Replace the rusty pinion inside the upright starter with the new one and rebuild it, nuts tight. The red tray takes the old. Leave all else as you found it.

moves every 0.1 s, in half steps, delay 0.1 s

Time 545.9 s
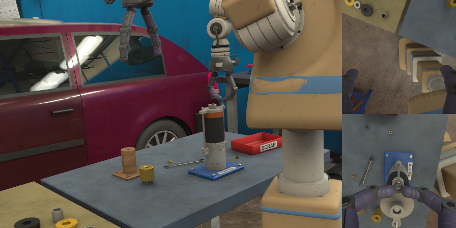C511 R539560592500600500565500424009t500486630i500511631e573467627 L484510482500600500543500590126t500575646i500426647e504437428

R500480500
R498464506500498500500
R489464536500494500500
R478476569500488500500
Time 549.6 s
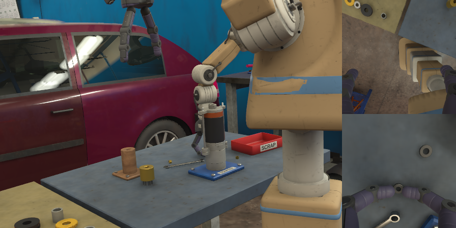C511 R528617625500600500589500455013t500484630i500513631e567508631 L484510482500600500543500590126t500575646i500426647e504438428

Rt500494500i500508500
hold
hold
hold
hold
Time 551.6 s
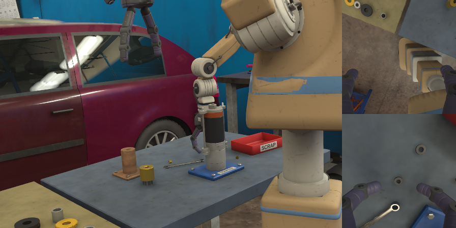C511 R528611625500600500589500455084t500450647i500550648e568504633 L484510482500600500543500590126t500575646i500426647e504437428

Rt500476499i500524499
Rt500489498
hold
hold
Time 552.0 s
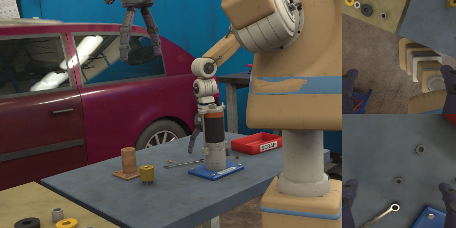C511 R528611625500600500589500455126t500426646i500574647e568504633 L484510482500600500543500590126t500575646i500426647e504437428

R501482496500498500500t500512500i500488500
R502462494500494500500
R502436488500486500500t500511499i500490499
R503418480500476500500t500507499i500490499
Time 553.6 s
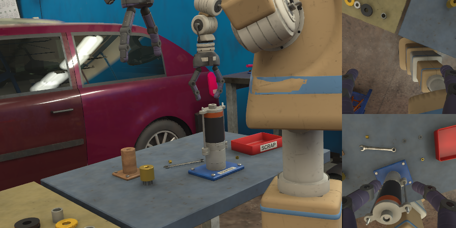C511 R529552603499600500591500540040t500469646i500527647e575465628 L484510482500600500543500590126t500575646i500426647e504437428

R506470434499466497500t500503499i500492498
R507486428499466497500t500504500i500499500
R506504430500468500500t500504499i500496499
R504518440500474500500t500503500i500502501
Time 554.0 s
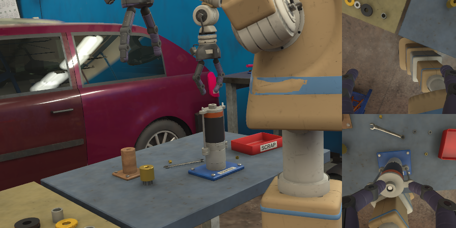C511 R530550590500600500580500559034t500473646i500523646e569462622 L484510482500600500543500590126t500575646i500426647e504438429

R505526462498486499500
R504526482498494499500
R504516495
R503504499i500501500
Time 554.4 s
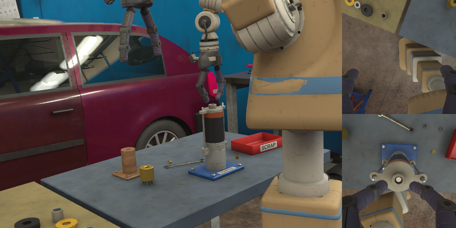C511 R530555585501600500576499565034t500474646i500524647e564464620 L484510482500600500543500590126t500575646i500426647e504438428

hold
hold
R503504499
R500510500
R500514500
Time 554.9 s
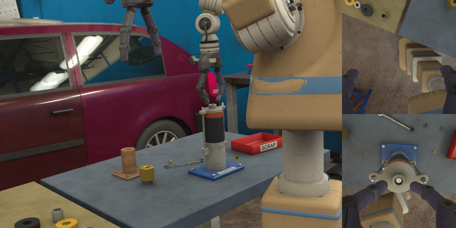C511 R530557585501600500576500565035t500474646i500525647e564465621 L484510482500600500543500590126t500575646i500426647e504438428

R502512501
R503510499
R503506499
R503502499
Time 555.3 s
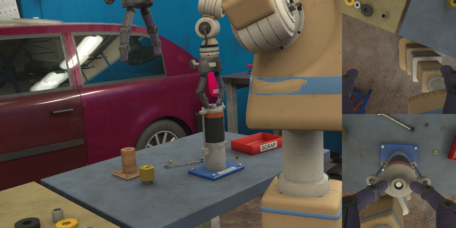C511 R530559585501600500576500565035t500474646i500525647e563467621 L484510482500600500543500590126t500575646i500426647e504438428

hold
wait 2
Rt500504500i500495500
hold
Rt500504500i500495500
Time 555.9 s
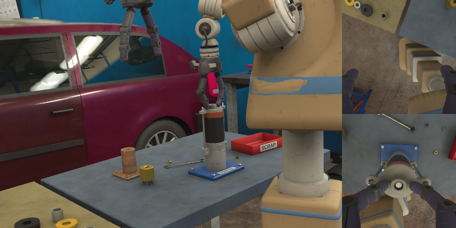C511 R530559585501600500576500565029t500477646i500522647e563467621 L484510482500600500543500590126t500575646i500426647e504438428

Rt500504501i500495500
Rt500504501i500495500
Rt500502500i500495500
Rt500503498i500495498
Rt500506497i500490496
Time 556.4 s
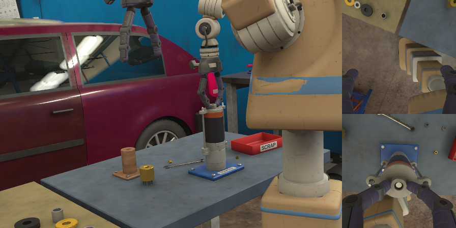C511 R530560585501600500576500565021t500480646i500518647e563467621 L484510482500600500543500590126t500575646i500426647e504438428

Rt500509496i500487494
Rt500509497
hold
hold
R503492499
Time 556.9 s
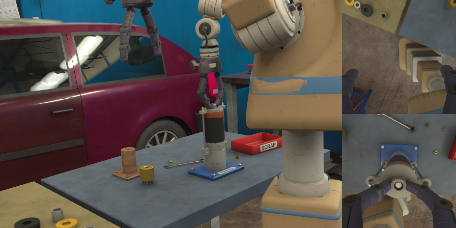C511 R530560585501600500576500565021t500480646i500518646e563467621 L484510482500600500543500590126t500575646i500426647e504438428

R503486499
R501482498
R503482499
R503482499
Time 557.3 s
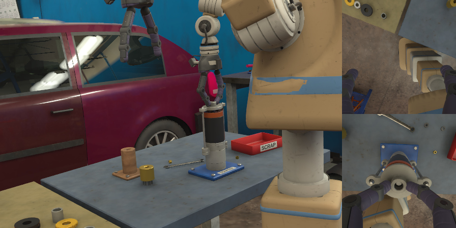C511 R530557585501600500576500565021t500480645i500518646e564465621 L484510482500600500543500590126t500575646i500426647e504438428

R503480499e506484496
R501474498
R501468496
R500464487
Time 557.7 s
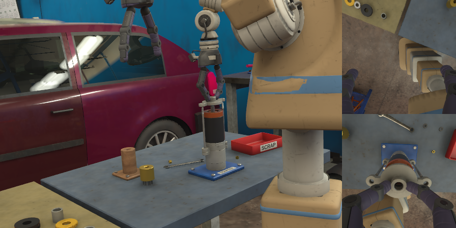C511 R530551584501600500576500565021t500480646i500518646e566461620 L484510482500600500543500590126t500575646i500426647e504437428

R497464473500504500500
R492472451500506500500
R487484430500510500500
R482496413500514500500
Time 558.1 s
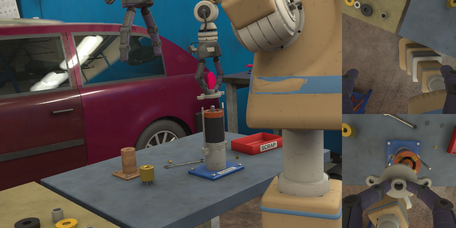C511 R527547573500600500580500560021t500480646i500518646e561458613 L484510482500600500543500590126t500575646i500426647e504437428

R481510404500516500500
R484538414500516500500e437518437
R489564435499516502500e442538449
R493586453497516501500e443558463
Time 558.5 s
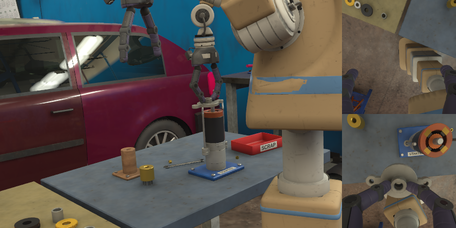C511 R524555557501600501586499552021t500480646i500518646e548462600 L484510482500600500543500590126t500575646i500426647e504438429

R496596469497516501500e448568473
R497600478499516502500
R497604478499516502500
R497602478499514502500
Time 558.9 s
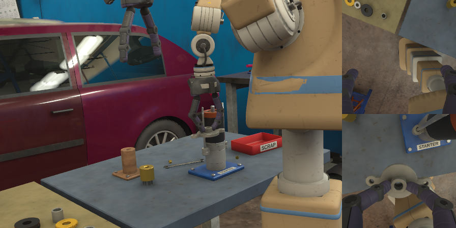C511 R522579550501600500592499540021t500480646i500518646e537477593 L484510482500600500543500590126t500575646i500426647e504437428

R499600478499514502500
R500590483499512502500
R500582487499510502500
R501564492499508502500
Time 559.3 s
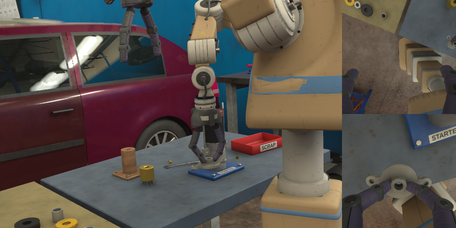C511 R522599546501600500595499532021t500480646i500518646e533494588 L484510482500600500543500590126t500575646i500426647e504437428

R501550496
R501538498
R503528499
R504516501
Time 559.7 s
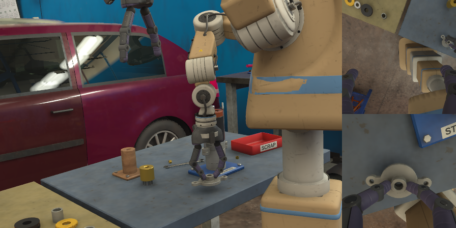C511 R521606545501600500595500531021t500480646i500518646e532502586 L484510482500600500543500590126t500575646i500426647e504437428

hold
hold
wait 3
R503496503
hold
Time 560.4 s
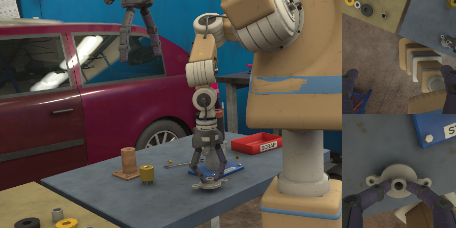C511 R522607546500600499595500531021t500480646i500518646e532503586 L484510482500600500543500590126t500575646i500426647e504437428

hold
hold
R504504501
R504512501
R502512501
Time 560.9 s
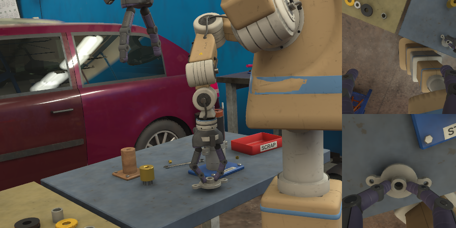C511 R522608546500600499595500531021t500480646i500518646e532504586 L484510482500600500543500590126t500575646i500426647e504437428

R502508501
R502506501
R502504501
R502502501
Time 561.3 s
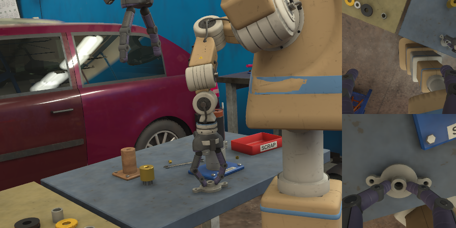C511 R522611546500600499595500531021t500480646i500518646e532505586 L484510482500600500543500590126t500575646i500426647e504437428

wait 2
Rt500504499i500494499
Rt500501500i500500501
Rt500498500i500502500
Rt500496500i500504500
Rt500496500i500504499
hold
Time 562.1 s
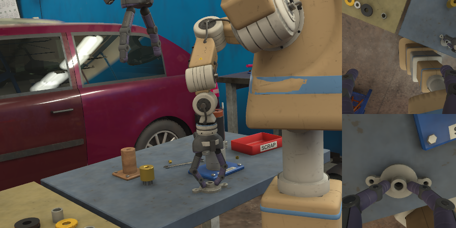C511 R522611546500600499595500531028t500477646i500521646e532505586 L484510482500600500543500590126t500575646i500426647e504437428

hold
hold
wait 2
R504482501t500487500i500512501
R504462501500502500500t500473499i500523501
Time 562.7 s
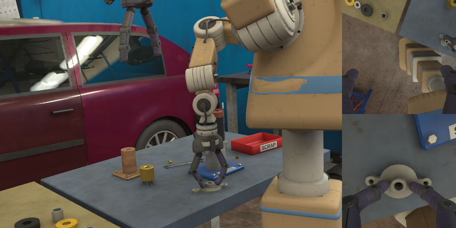C511 R522610546500600499595500531036t500473646i500525646e532504586 L484510482500600500543500590126t500575646i500426647e504437428

R504434508500510500500t500479500
R505410515500516500500t500490500
R507400522500522500500
R510394527500528500500
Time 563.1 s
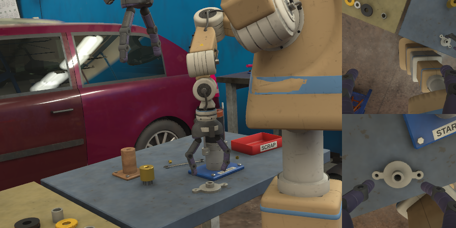C511 R522595548500600499597501523076t500453646i500545647e534492592 L484510482500600500543500590126t500575646i500426647e504437428

R510396531501530498500
R510396538501530498500
R512402545501530498500
R514404550501530498500
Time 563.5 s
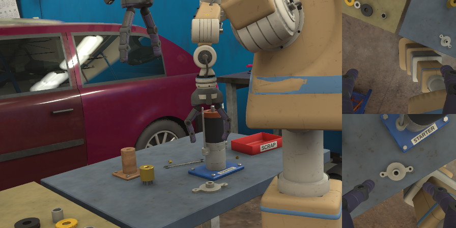C511 R524573555499600500600501501076t500453646i500546647e541477601 L484510482500600500543500590126t500575646i500426647e504437428

R515406554501530498500e557436548
R517410559501532498500e567428543
R519426571501532498500e574438548
R521448584501532498500e572466553
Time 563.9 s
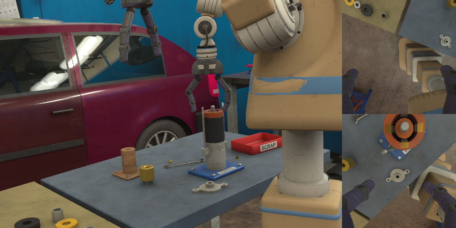C511 R526554567499600500598501478076t500453646i500546647e555463611 L484510482500600500543500590126t500575646i500426647e504437428

R522490588499530497500e560500558
R519530577501524498500
R512554545500514500500
R505562515502504501500
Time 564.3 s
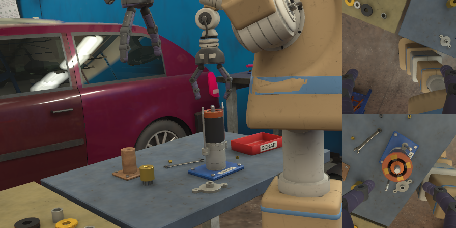C511 R530557585500600499591500459076t500453646i500546647e564467622 L484510482500600500543500590126t500575646i500426647e504437428

R503554499
R501538496
R501516496
R503504499
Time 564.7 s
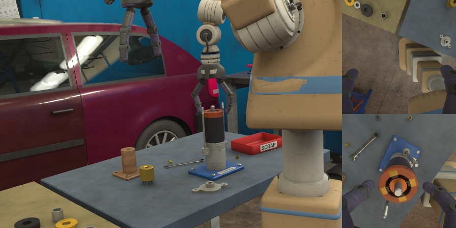C511 R530566585500600500591500459076t500453646i500546647e561473623 L484510482500600500543500590126t500575646i500426647e504437428

hold
hold
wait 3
R501496496
hold
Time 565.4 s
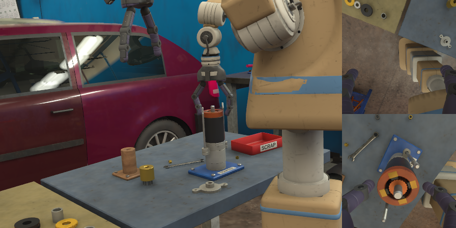C511 R530566585500600500591500459076t500453646i500546647e561473622 L484510482500600500543500590126t500575646i500426647e504437428

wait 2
Rt500505500i500495500
hold
Rt500505500
Rt500505500i500495500
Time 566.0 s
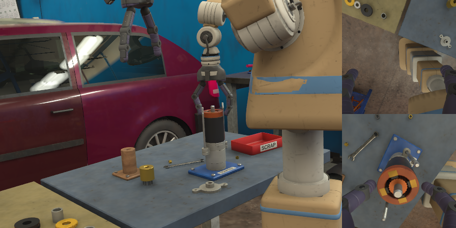C511 R530566585500600500591500459068t500457646i500542647e560473622 L484510482500600500543500590126t500575646i500426647e504437428

Rt500505500i500495500
Rt500501500i500495500
Rt500499500i500495500
Rt500501500i500499500
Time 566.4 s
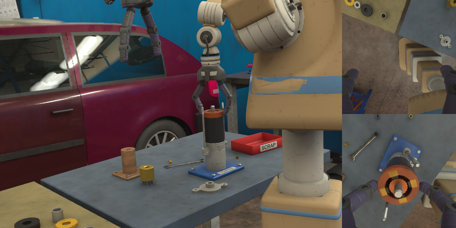C511 R530566585500600500591500459061t500459646i500537647e560473622 L484510482500600500543500590126t500575646i500426647e504437428

Rt500515498i500481496
Rt500528493i500464488
Rt500537488i500452479
Rt500535488
Rt500536488i500451478
hold
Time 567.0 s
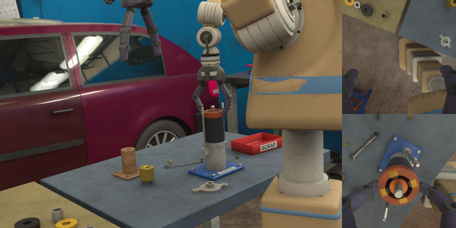C511 R530566585500600500591500459056t500463645i500536646e560473622 L484510482500600500543500590126t500575646i500426647e504437428

hold
R503488499
R503478499
R503466499
R501460498
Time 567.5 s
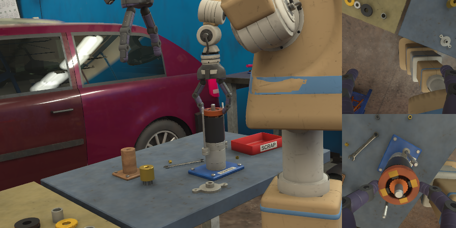C511 R531562585500600500591500459056t500463645i500536646e562471622 L484510482500600500543500590126t500575646i500426647e504437428

R501448498
R501444498
R493446491
R483456483
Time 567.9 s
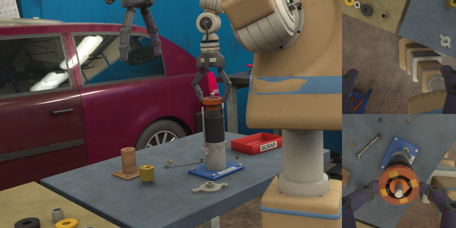C511 R530553584500600500591500459056t500463645i500536646e564465621 L484510482500600500543500590126t500575646i500426647e504437428

R466466471
R447478458e457486453
R432496446e441496439
R418514433e430514433
